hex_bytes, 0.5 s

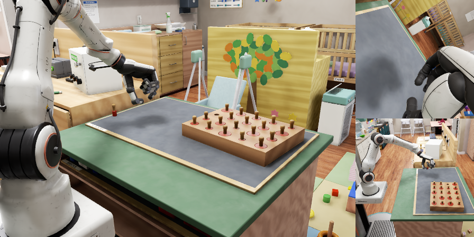R -134 379 1210, 32 93 -15, 61 -8 79, 17, tips 25 40 155, 24 94 156, 9 61 105, -14 57 94, -30 56 84. Base. Camera 494, -1 35 94, 100 3 0

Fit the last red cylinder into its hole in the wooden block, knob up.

DB48516037288355D8E09800800800800800800800800800800800800800800800800800800
